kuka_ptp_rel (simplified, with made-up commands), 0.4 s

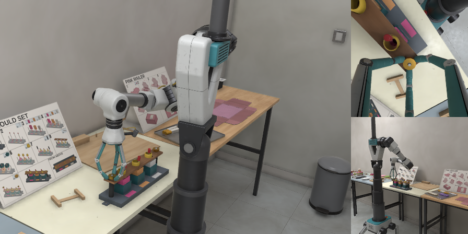R joints 33 27 -63 114 -137 103 147, 314 -8 906, 0 0 -100, -22 98 0, 24, tips 0 -18 199, 16 10 199, -16 9 199. Torso joints 541. Base. Camera -386 1265 1705, 32 -88 -35, -92 -38 9

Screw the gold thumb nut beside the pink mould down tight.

PTP_REL {A1 -2.51, A2 -0.99, A3 2.85, A4 0.34, A5 -2.25, A6 1.89, A7 11.37}
GRIP(8.8)
SET_thumb({thumb_x 0.0, thumb_y 3.4, thumb_z -0.9})
SET_index({index_x -4.8, index_y -4.8, index_z -2.7})
SET_middle({middle_x 5.6, middle_y -4.2, middle_z -2.8})
